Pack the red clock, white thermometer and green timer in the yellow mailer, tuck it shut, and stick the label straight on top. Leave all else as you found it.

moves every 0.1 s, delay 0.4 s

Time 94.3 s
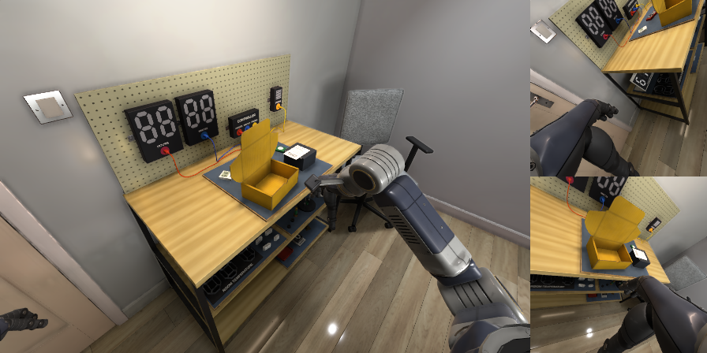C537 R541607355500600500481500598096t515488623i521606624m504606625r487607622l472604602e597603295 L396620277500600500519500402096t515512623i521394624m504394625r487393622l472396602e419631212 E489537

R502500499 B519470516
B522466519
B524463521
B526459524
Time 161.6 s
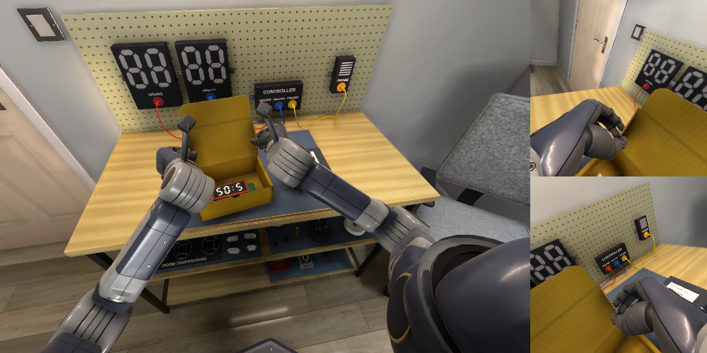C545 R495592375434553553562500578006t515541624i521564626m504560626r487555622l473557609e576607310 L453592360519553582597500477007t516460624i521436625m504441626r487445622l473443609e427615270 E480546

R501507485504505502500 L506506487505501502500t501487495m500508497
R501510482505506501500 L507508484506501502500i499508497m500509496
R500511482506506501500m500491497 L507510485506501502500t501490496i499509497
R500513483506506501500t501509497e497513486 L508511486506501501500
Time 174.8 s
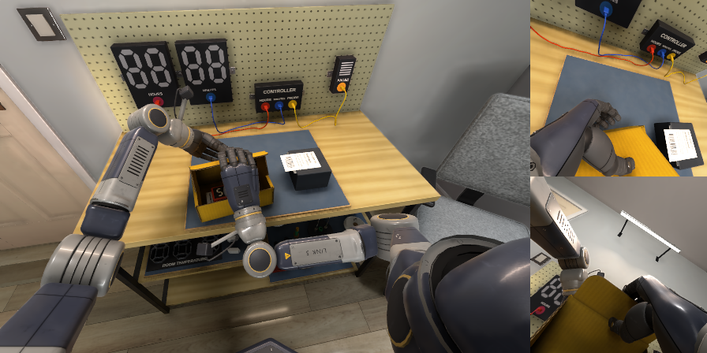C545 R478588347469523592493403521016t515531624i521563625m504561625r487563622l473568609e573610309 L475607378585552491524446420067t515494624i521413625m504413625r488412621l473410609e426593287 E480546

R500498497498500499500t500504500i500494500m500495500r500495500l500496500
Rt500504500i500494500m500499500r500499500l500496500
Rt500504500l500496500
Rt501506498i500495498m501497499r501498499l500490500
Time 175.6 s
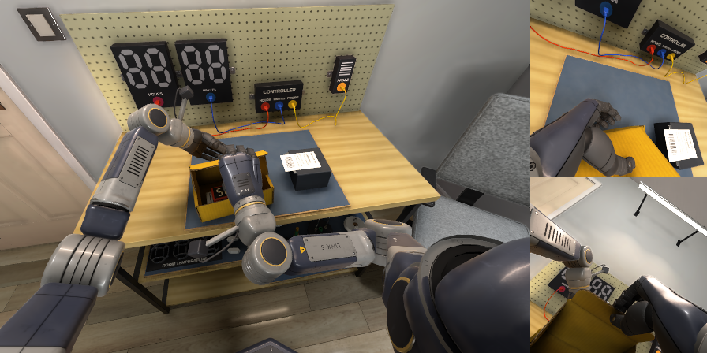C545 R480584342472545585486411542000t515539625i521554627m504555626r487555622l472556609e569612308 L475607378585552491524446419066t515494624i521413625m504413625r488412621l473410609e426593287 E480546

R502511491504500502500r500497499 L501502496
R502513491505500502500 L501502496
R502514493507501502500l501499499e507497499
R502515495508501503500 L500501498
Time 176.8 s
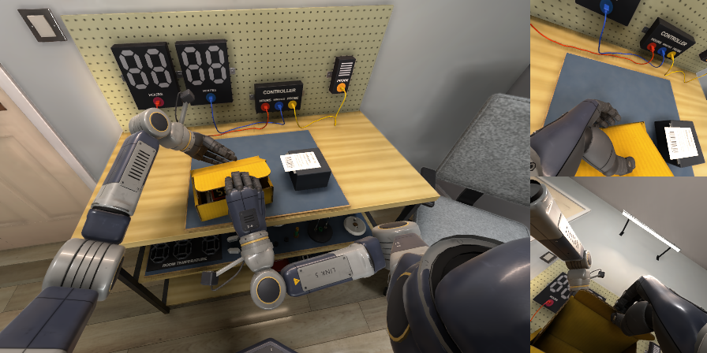C545 R481596337469514594495401513000t514540624i518552625m503553625r487553621l472552609e574612306 L476608377585552491524446419066t515494624i521413625m504413625r488411621l473410609e426595286 E480546

R497512510501501500500t501508497i500495498m500498499r500499500l500501500 Ll499502501
R497511510496500499500t499500500i498501500m500501500r500501500 Lr499504501l498502501
R498509510491500497500t500499500i500502500m500501500r500503500l500502499 Ll498503501
R498507509487501496500t500503499i499500500m500499500r500502500l500501500 Lr500505501
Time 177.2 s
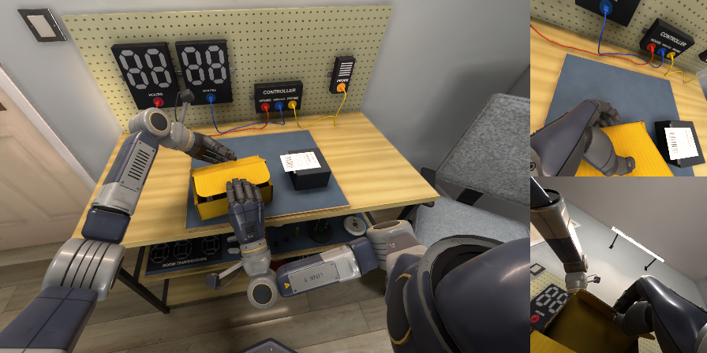C545 R481602339468495595501400496000t515540624i521552626m504553625r487552621l472552609e571613307 L476608377585552491524447419066t515494624i521413625m504413625r488410621l473408608e426595287 E480546

R498504508484501495500t500504498i499500499m500499499r500503500l500502500 Lr500505500l499503501
R499503507483500494500t500503498i499503499m500500499r500504500l500504500 Ll499503501
R499502506483500495500t501500498i501510499m501505499r500509500l500511500
R500502506485500495500t501504497i501506499m501502499r500505501l499507500 Lr500505500
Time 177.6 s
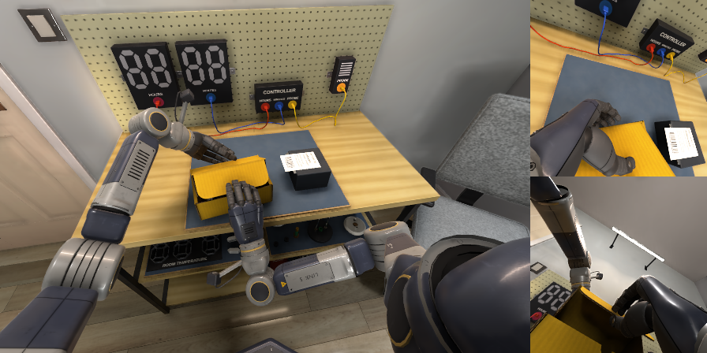C545 R480605341468503595498400503009t514533626i518556626m503558626r487554621l472553608e572613306 L476608377585552491524447419066t515494624i521413625m504413625r487411622l472409609e426595286 E480546

R500501503487500496500t501498498i502509500m501506499r500508501l500509501
R500501501489500496500t501496499i502508500m501506500l501507500 L501500497500500500500
R499501501490500496500t500493501i503511500m501510500r500508500l500510500
R499501501490500497500t500494501i503510500m500506500r500506500l500508500
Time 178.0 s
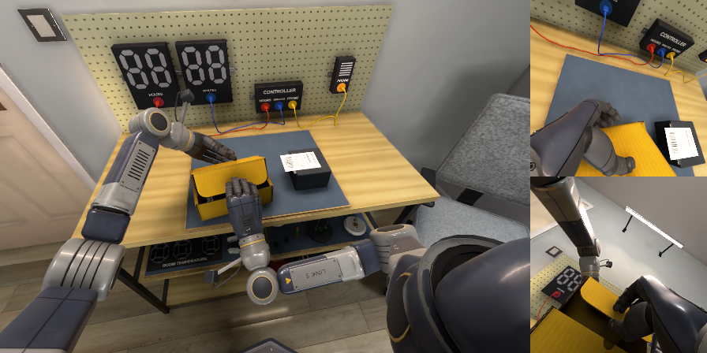C545 R479607343470527591492404526017t514530625i518561625m504562625r487560621l472560609e575613304 L476608377585552491524447419066t515494624i521413625m504413625r488412622l472410609e426595286 E480546

R499502500490500497500t500495501i504509500m499505500r500505500l500506500 L501501498
R499502500492500497500t500495501i503509501m499504501r500505500l501505500
R499503500495500498500m499504501 L501501497t499499500r499504500
R499504501497500499500i501505501m500501501l500502500 L501502497500500500500
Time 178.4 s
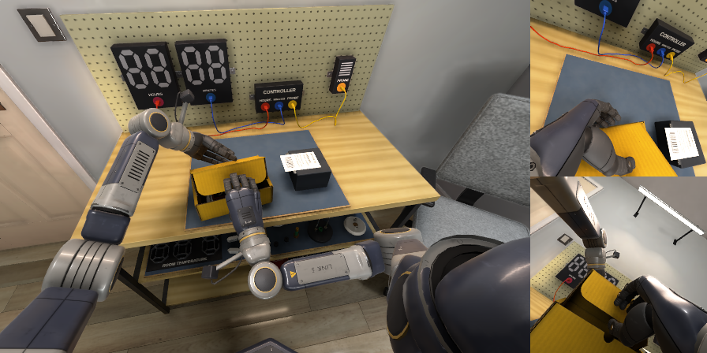C545 R479608343471543586486410540029t515526624i520570624m505570625r487568622l472570609e575614303 L476608377585552491524447419066t516494624i521413625m504413625r488412622l472410609e426595286 E480546

R499507501498500499500t500499500i500503501m500499500 L501503497501500500500
R500509500i500501501 L502505496502500501500t498499500
R500510499i499498501 L502507496502500501500
R500510499i499496500 L501509496502500501500r500503500l499501500
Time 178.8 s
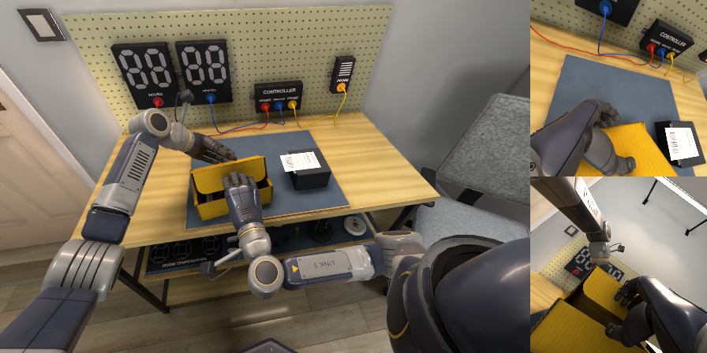C545 R480610343473551581484414549041t515520625i523578625m504576625r487574622l473576609e575615302 L476608377585552491524447419067t516494624i521413625m504413625r487412622l472411609e426595286 E480546

R501511499i499496500 L501510496502500501500t497498500
R502510498i499496500 L501510496501499501500r499502500
R502508497 L501510496500499502500t496497500l499502500
R502506496i499498500 L501510497499500503500
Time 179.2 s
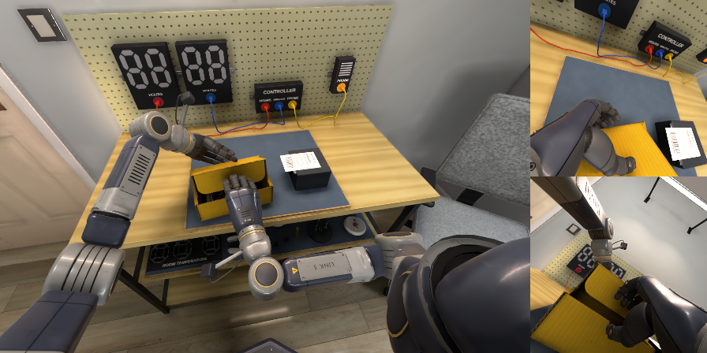C545 R480613342473552581483415549041t515520625i522579626m504574625r487574622l472576609e576615302 L476609377584553493524451416067t516495624i521413625m504413625r488413622l472411609e426598285 E480546

R502503494 L501510498498501505500t495497500r499501500l499502501
R502501494i499501500 L501509498497500506500t495496500l499501501
L500508497t494494500
R501499498i500501500 L500505497499500502500l499500500
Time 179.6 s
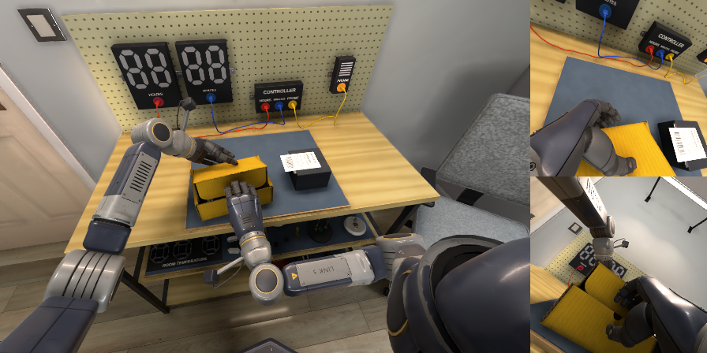C545 R480617341473552581483415550039t515520625i522573625m504574625r487574622l472576609e576615301 L476612376583555495526453415068t517495624i521413625m504413625r488413621l473412609e426599283 E480546

Lt497494500i500502500m500501500r500501500l499499500
Lt498490500i500504500m500502500
R500499498 L500505498500500502500t499487500i500505500m500503500
R502498493 L500508498499500506500t498488500m500502500
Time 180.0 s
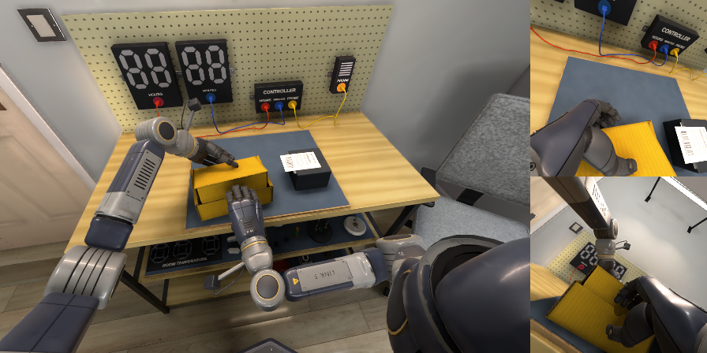C545 R481618339473553581483415550039t515520625i520573625m504574625r487574622l472576609e576616300 L476614376580559493528453416070t517498624i521413625m504413625r487413621l473412609e426598284 E480546

R504497487 L500511499498500510500t497491500i500500501l500499500e500492505
R505495483 L500512500498500513500t496495500i500498500m500499500r500500501
R505495483 L499511500498500512500t496496500
R505496485 L499510500499500508500t496497500i500498500m500498500
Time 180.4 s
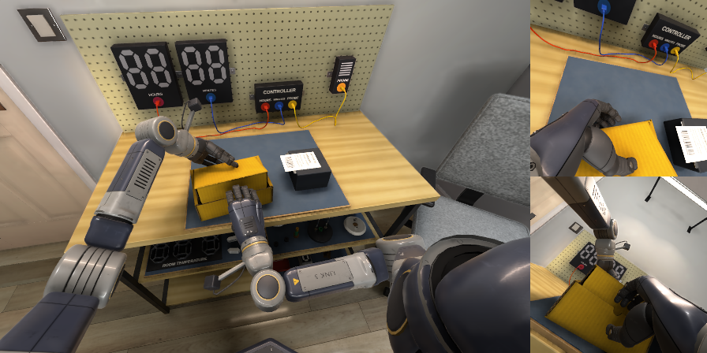C545 R481618338473553581483415550039t515520625i521574625m504574625r487574622l472576609e577616300 L476615376578562492529453417062t519493624i521418625m504415625r488413621l473410609e426597285 E480546

R504497487 L499510500t496497500i500498500
R502498492 L499507500500500502500t495499500i500497500m500498500r500500499l499500500
Lt495498500
Lt494497500l500499500
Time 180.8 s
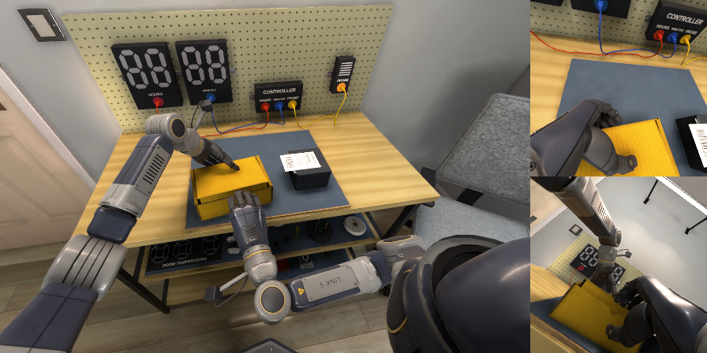C545 R483616331473553581483415550039t515520625i521574625m504574625r487574622l472576609e577616300 L475618377568572490535455418065t519494624i521416625m504414625r488413622l473410609e427593288 E480546

Lt493496500
L499501498
L499491500t492495500
L498479502t492495499
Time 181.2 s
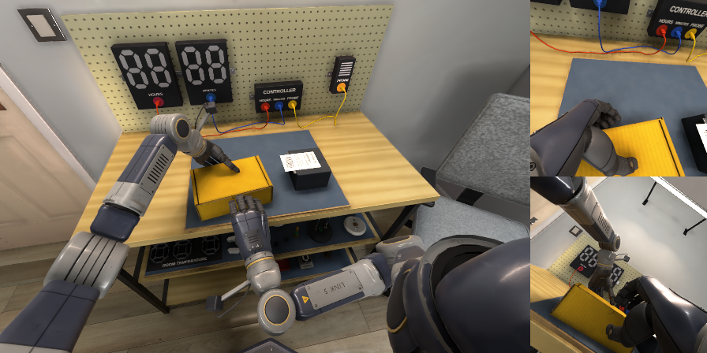C545 R484615329473553581483415550039t515520625i521574625m504574625r487574622l472576609e577616299 L475619377568573489536455418069t519497624i521413625m504413625r488413621l472412610e428593288 E480546

L498468503t497497500
L498464503501501501500t502501500
L494466502504505504500t504502500
L489471500507509507500
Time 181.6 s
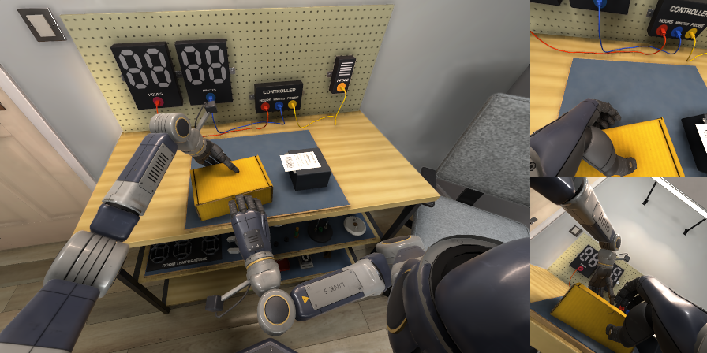C545 R484615329473553581483415550039t515520625i521574625m504574625r487574622l472576609e577616299 L475617377567573489536455418066t512493624i521413625m504413625r488413621l473410609e428591289 E480546

R500500499 L484478497509511508500t502501500
L481483494510513509500
L479485493510513509500e483496495
L479485493510512509500
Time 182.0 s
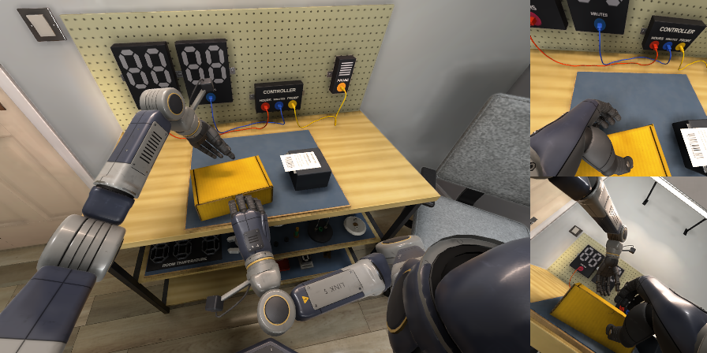C545 R484615329473553581483415550039t515520625i521574625m504574625r487574622l472576609e577616299 L473603379563577489533460415065t514493624i521413625m504413625r488413621l473410609e427583291 E480546

L480484493510512509500
L480483493510513509500
L479483493509513509500
L479483493509512509500
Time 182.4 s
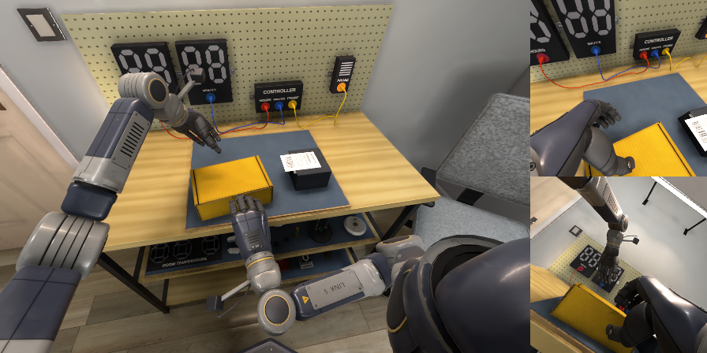C545 R484616329473553581483415550039t515520625i521574625m504574625r487574622l472576609e577616299 L464596377550586490521477405066t515494624i521413625m504413625r488413621l473410609e420582289 E480546

L481485493508511508500
L485487494507509507500
L491492496505505504500
hold
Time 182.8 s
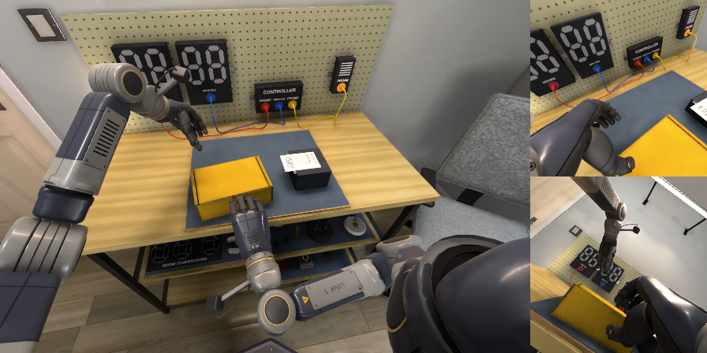C545 R484616329473553581483415550039t515520625i521574625m504574625r487574622l472576609e577616299 L453588374535594496502495400066t515494624i521413625m504413625r488413621l473410609e414580287 E480546

hold
hold
B500500497
B499502489
